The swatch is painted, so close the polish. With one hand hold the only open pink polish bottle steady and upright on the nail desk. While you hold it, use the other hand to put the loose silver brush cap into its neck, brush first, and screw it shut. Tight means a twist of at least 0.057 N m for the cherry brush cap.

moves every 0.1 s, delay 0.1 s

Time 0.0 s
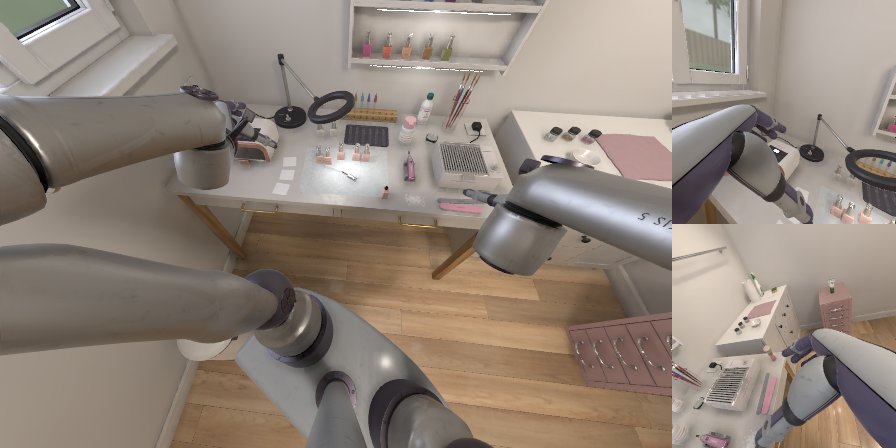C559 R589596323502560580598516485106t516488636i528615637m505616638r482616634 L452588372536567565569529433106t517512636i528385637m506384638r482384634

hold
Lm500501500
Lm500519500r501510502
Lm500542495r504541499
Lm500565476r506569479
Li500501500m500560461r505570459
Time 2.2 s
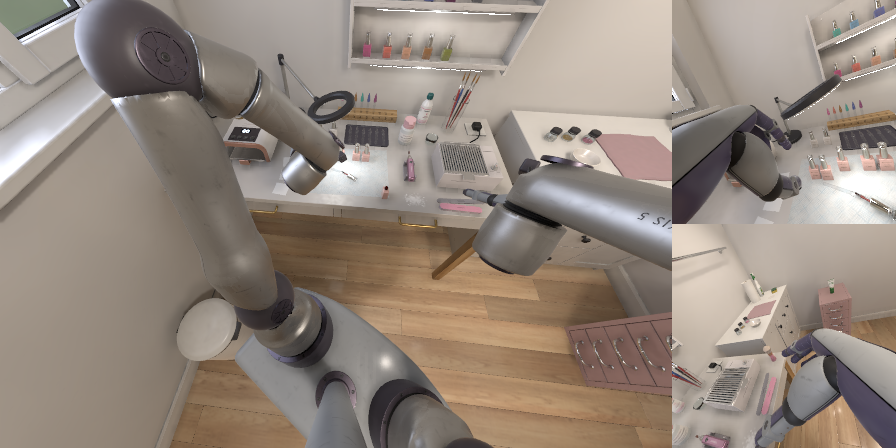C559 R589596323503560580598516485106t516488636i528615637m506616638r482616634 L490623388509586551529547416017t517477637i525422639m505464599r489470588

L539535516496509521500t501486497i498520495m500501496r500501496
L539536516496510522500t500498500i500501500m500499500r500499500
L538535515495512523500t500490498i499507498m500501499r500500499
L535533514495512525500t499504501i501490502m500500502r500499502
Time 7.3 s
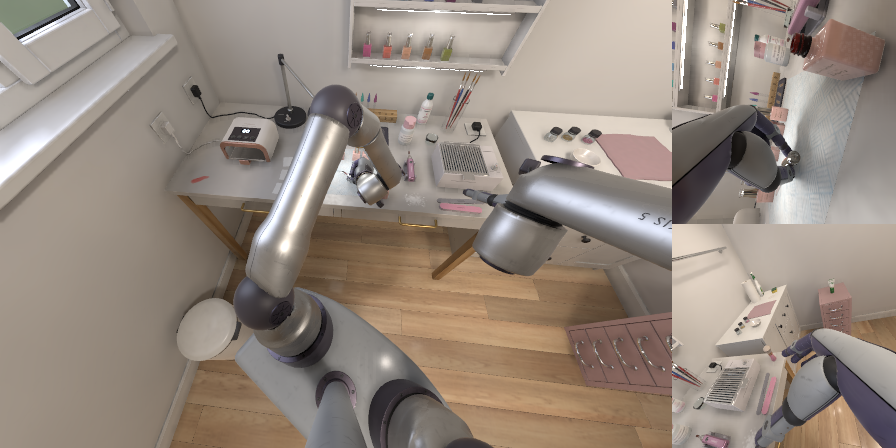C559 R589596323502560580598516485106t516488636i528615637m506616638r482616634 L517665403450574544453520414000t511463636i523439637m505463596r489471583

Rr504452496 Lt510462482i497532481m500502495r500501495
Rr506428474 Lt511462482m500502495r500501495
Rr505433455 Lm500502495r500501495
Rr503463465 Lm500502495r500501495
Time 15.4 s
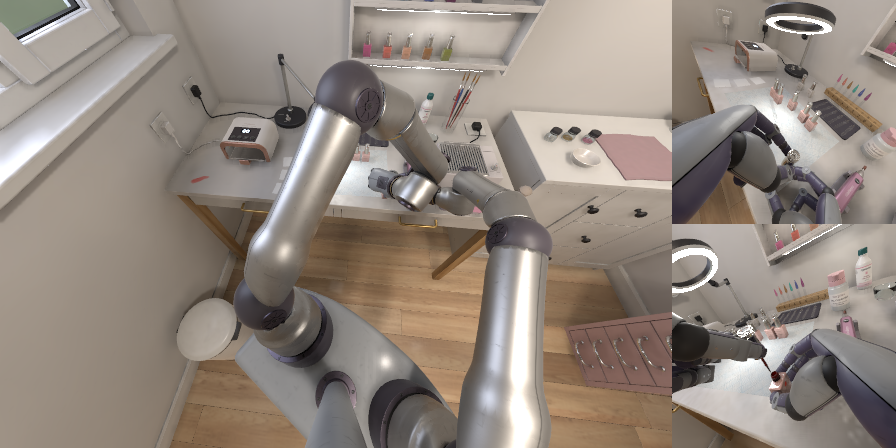C559 R548661382416554503503499600025t517532636i524573638m506573637r489529582 L546642380543567560588482457000t513462636i523437638m505468579r489472570

Rt501519494i499490497m500490497r500499495
Rt501515496i499492498m500493498r500499495
Rt500512497i500494498m500494498r500499495
Rt500509498i500495499m500495499r500500495
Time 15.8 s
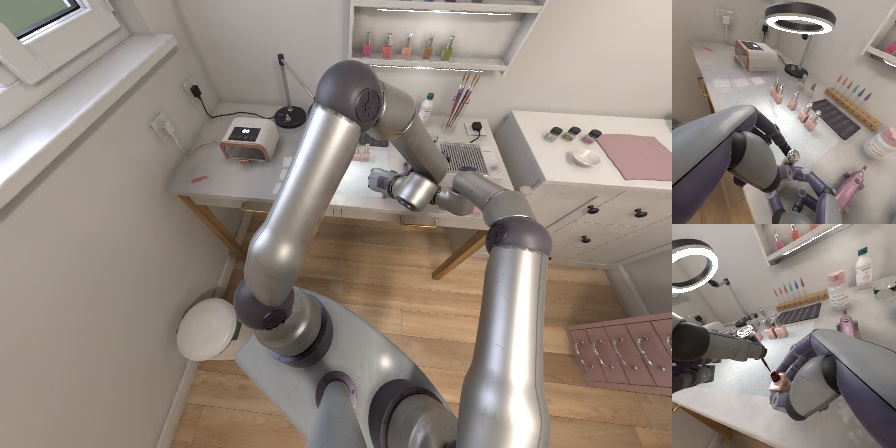C559 R548661382416554503503499600026t517531637i524573638m506574637r489527575 L546642380543567560588482457000t513462636i523437638m505468579r489472570

Rt500508498i500496499m500496499r500500496
Rr500501497 L501501500
L502502500
Rt500509498i500495499m500495498 L502503501
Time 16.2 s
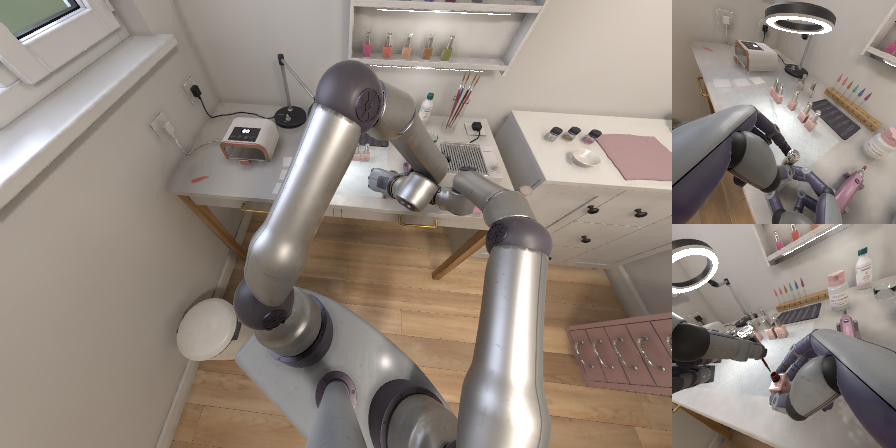C559 R548661382416554503503499600027t517531637i524574638m506574638r489528571 L547642380543567560588482457000t513462636i523437638m505468579r489472570

L501503501
Rt500511498i500494499 L500503500
Rt500511497m500495498 L499502500
L499502501
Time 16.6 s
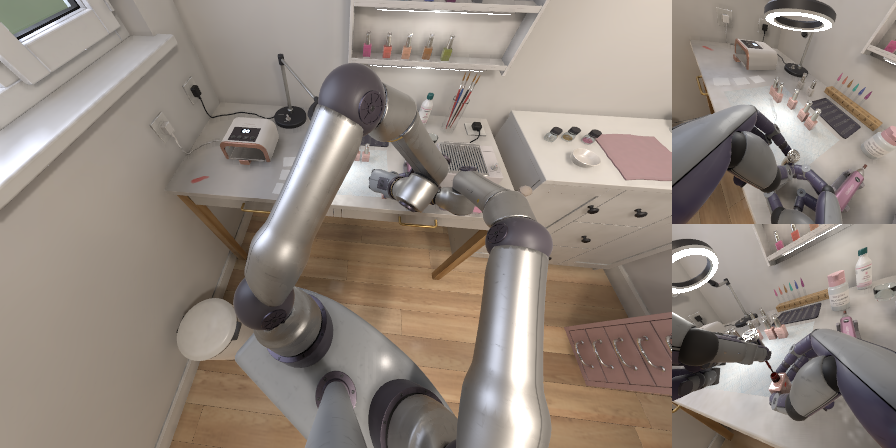C559 R548661382416554503503499600027t517530637i524574638m505574637r489528571 L547643380543567560588482457000t513462636i523437638m505468579r489472570

Rt500510498i500495499 L499501501
Rt500509498 L499501501
L499502500
Rm500496499 L500503500
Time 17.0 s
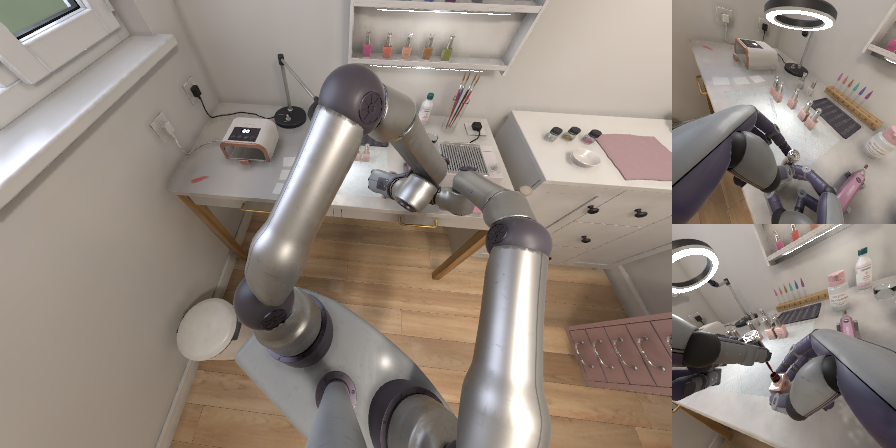C559 R548661382416554503503499600027t517530637i524574638m505574637r489528571 L546644381543567560588482457000t513462636i523437638m506468579r489472570

Rt500509498i500496499
hold
Rt500508498
hold
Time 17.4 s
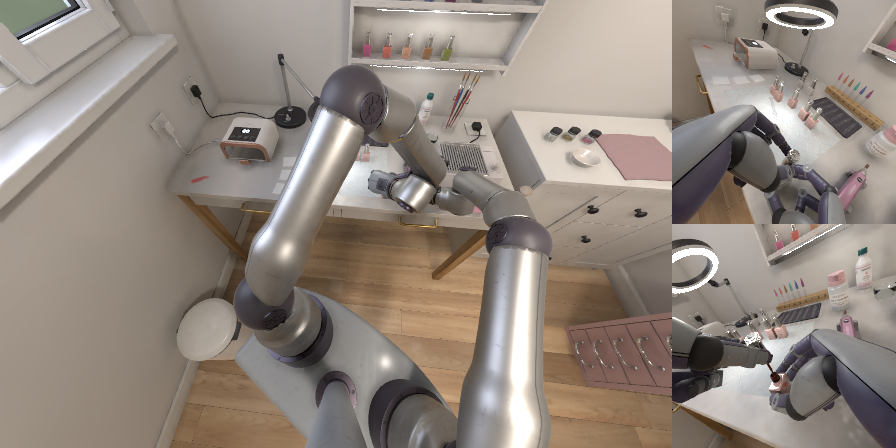C559 R548661382416554503503499600027t517530637i524574638m505574638r489528571 L547644381543567560588482457000t513462636i523437638m505468579r489472570

Rt500507498
Rt500508498
hold
Rt500510497i500495498m500495498
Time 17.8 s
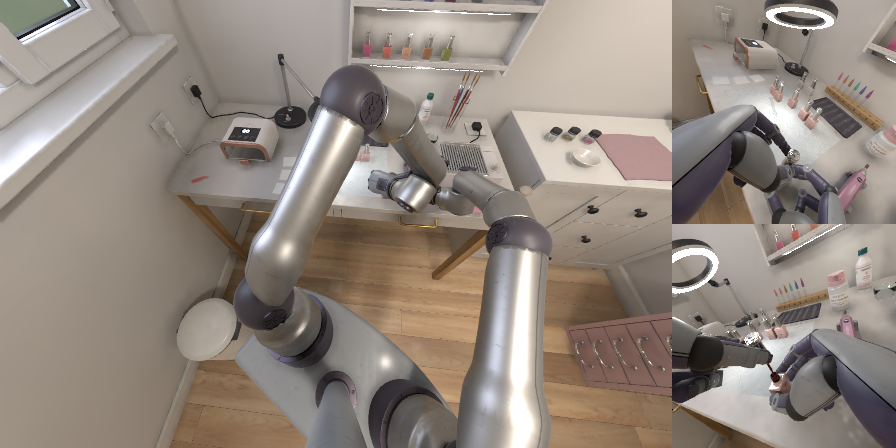C559 R548661382416554503503499600027t517530637i524574638m506574638r489528571 L547644381543567560588482457000t513462636i523437638m505468579r489472570

Rt500511497
Rt500512497i500494499m500493498 Lt506483495
Rt500516496i499491498m500492497 L500503500
Rt501520494i499489497m500489496 L500506500
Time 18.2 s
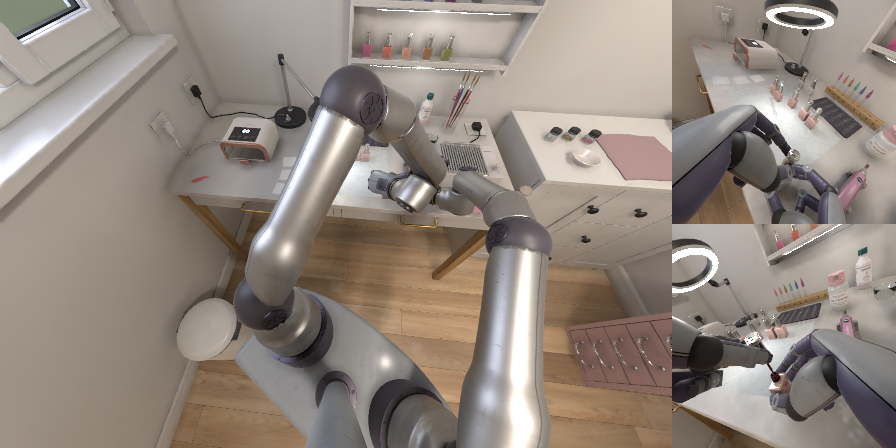C559 R548661382416554503503499600026t517531636i524573638m506573637r489528571 L547645381543567560588482457000t514462636i523437638m506468579r489472570

Rt501519495i499490498m500490497 L500507500
Rt501517496i499491498m500491497 L500508500
Rt501516496i499492498m500492497 L500509500
Rt500514496i500493498m500493497 L499510499
